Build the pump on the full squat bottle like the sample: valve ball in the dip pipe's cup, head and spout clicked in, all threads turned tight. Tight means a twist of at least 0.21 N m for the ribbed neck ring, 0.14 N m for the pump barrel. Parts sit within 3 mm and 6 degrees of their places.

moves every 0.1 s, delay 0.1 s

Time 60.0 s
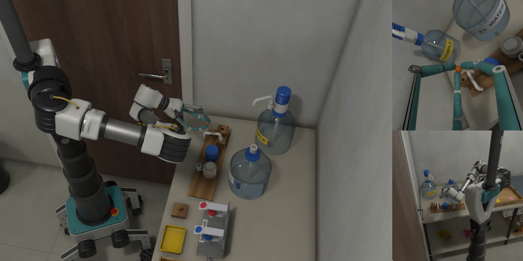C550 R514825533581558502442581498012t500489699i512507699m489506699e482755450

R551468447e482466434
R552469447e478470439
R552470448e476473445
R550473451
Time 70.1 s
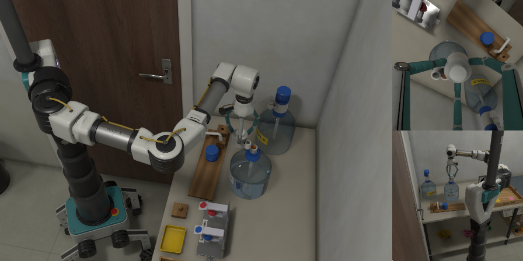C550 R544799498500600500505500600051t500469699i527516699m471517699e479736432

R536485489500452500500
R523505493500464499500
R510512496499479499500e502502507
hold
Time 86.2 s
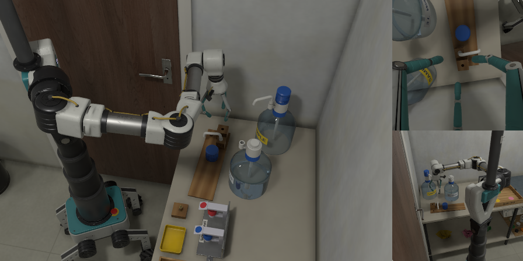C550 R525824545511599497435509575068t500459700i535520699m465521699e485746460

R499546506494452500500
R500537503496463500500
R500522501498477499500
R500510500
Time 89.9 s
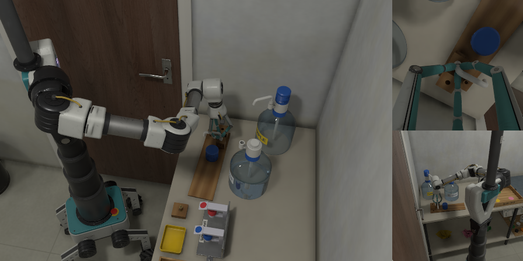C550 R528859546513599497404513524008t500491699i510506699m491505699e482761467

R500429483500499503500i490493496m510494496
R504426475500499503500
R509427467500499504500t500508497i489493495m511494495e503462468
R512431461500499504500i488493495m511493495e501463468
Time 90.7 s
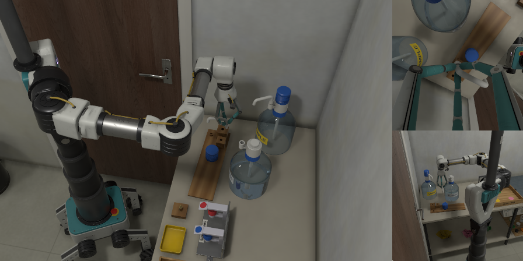C550 R533814527506600499403506522007t500490699i510506699m492505699e483738447

R522451444501499504500
R523459445
R520473452500500503500
R516490463e495495487
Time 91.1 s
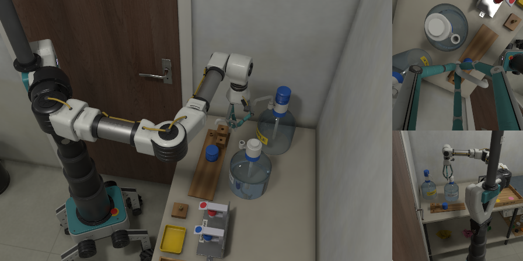C550 R539799510502600500402502521007t500490699i509506699m491505699e481731437

R510501475
hold
hold
hold
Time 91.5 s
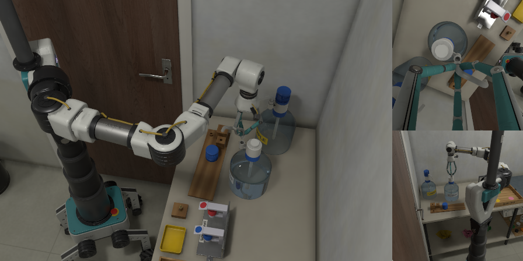C550 R545795497500600500402499521007t500490699i509506699m491505699e479730433

hold
R498503501t500512496i484491493m515491493
R498508501500499500500t500517494i478487490m522487490
R498512501i477486489m523487489
R499512501
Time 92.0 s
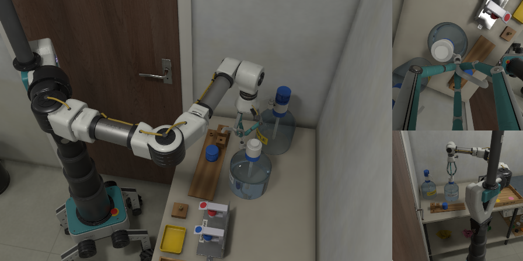C550 R545796497500600500402500521007t500491699i509506699m492505699e479730433

R499512500
R499513500
R498513501
R498513501
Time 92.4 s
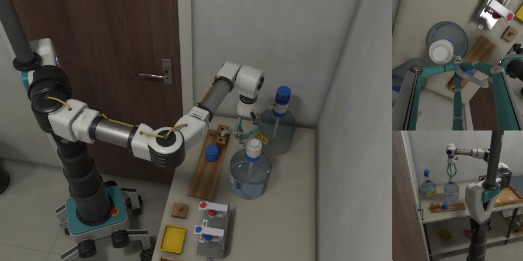C550 R545801497500600500402499520007t500491698i509506699m492505699e479733433

R498513501
R498514500
R499518500
R499522500t500517493
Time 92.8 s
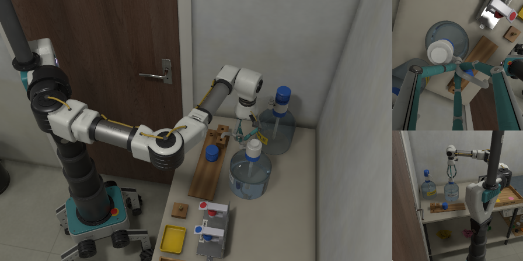C550 R545804497500600500402500520006t500491698i509506698m492505698e479734433

R499522500
R499520500
R499513500
R499505500
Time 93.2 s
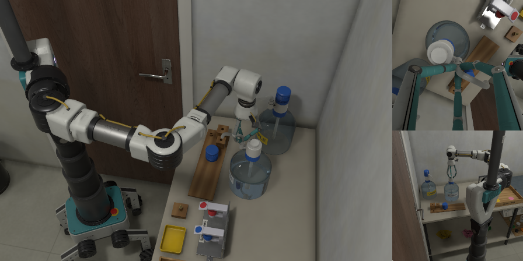C550 R545805497501600501402501520006t500492697i510506698m493505697e479735433

R498500500
R498497500e500496499
R498496500e500496499
R498495500e500496499
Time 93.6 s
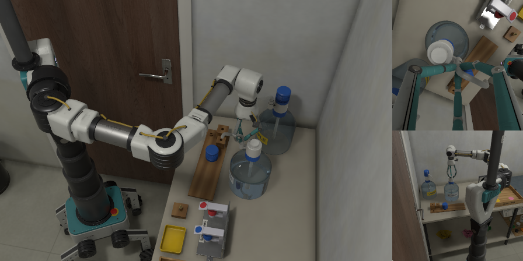C550 R545804497500600500402500520006t500492697i510506698m492505698e479734433

hold
hold
hold
hold
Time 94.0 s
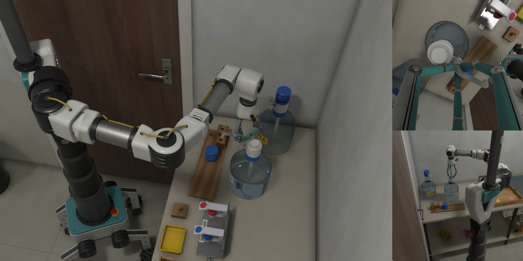C550 R545804497499600500402499520007t500491698i509506698m492505698e479733433

R498496501t500509497i488493495m512493495
R498493501t500501500i500500501m501500500
R498481501t500499500i501500500m499501500
R496467504t500499500i501501500m499501500
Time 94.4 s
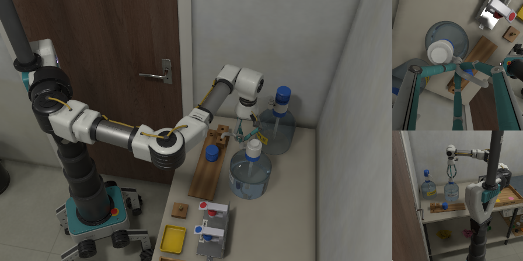C550 R545803497500600500402500520009t500490698i511507700m491506699e479733432

R487458516500499500500t500498499i501501499m499501499
R477460532500497500500t500497500i501501499m498501499
R469479547499496500500t500490501i508504500m491505500e506491518
R464502557499496500500t500484502i512507501m487507501e507499522
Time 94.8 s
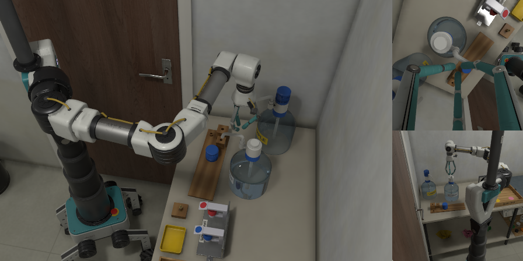C550 R541790503500600500402500518014t500488698i512507699m489507698e480729434

R466528557499493501500t500480501i516509501m484509501e508511524
R470545552500490501500t500481501i516509501m483509501e507521523
R476557544501490500500t500482500i516509500m483509500e507527523
R479565537501492500500t500482500i516509500m484509500e504532519
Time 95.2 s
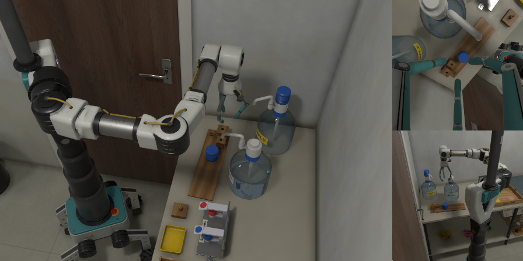C550 R530800522500600499400500510058t500464700i531518700m469518700e482730443

R482569530t500485500i514508500m486508500e502533516
R483572524500497500500t500490500i509505500
R484574517
R485574510
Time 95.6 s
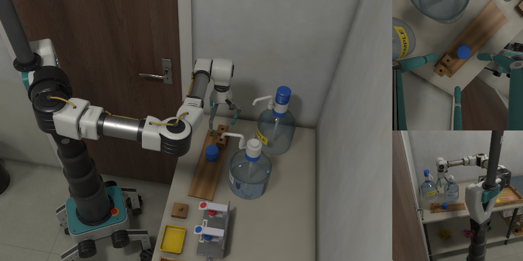C550 R525821531499600500400499504093t500447700i545526700m454526700e484741449

R485570501
R486562494
R488550489
R491538488e494516491
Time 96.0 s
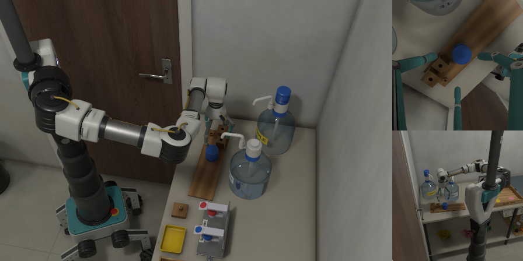C550 R520848532499600499400499503095t500446699i546527700m453527700e482754452

R494522491
hold
hold
hold
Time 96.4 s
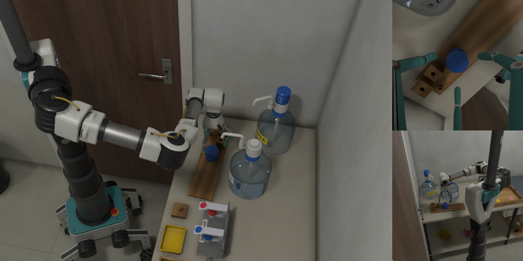C550 R518856529500600500400500503095t500446699i546527700m453527700e481758449

R499504501t500503500i498499500m502499500
R500510501t500505500i496498500m504498500
R500515501t500505500
R500517500501500499500t500505500i496498500m504498500
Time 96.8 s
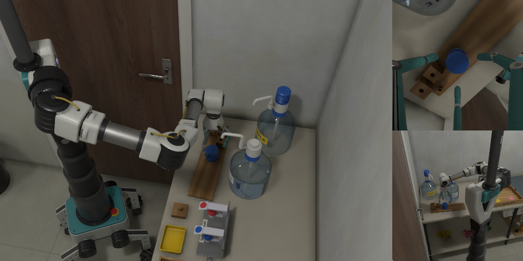C550 R518858529500600500400500503089t500449700i544526700m455526700e480759450

R499518500t500505500i496497500m504498500
R498519500t500505500i496497500m504497500
R499518500t500505500i496497500m504497500
R499517501t500505500i495498500m504497500
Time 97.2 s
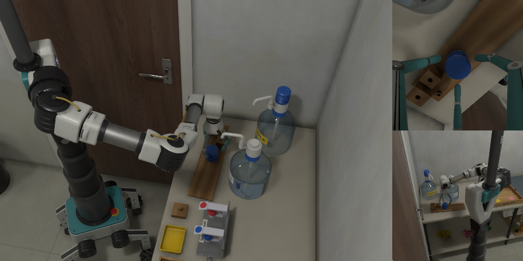C550 R518864529500600501400500503079t500455700i540523700m459524700e480762450

R498515501t500505500i495498500m505498500
R498512500t500505500i495498500m505498500
R499507500t500505500i495497500m505498500
R499503501t500505500i495497500m504497500
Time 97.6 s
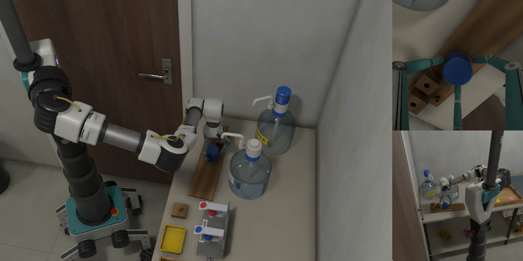C550 R518870529500600501400500503066t500461700i534520700m465520700e479765452

R499501501500499500500t500505500i495497500m504497500
Rt500505500i495497500m505497500
Rt500505500i495497500m505497500
Rt500501500i499499500m505497500
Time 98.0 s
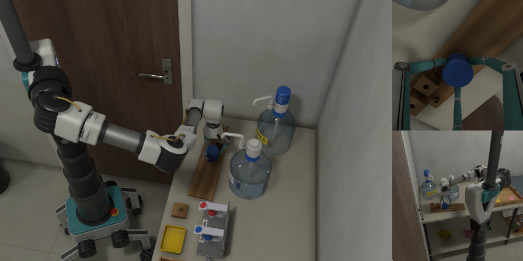C550 R518871529500600501400500503054t500467700i529517700m471517700e479766452

Rt500504499i494496498m506497498
Rt500512497i484490495m515491496
Rt500521494i474485491m524486492
Rt500522494i472484491m526485492
R500490501m527485491
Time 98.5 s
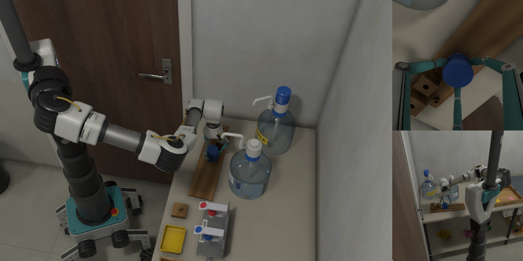C550 R518871529500600501400500502050t500469699i527516699m472516699e479766452

R502476501m527484491
R508459501500501500500
R515445501500502500500e508472496
R524435500500503500500e509467498
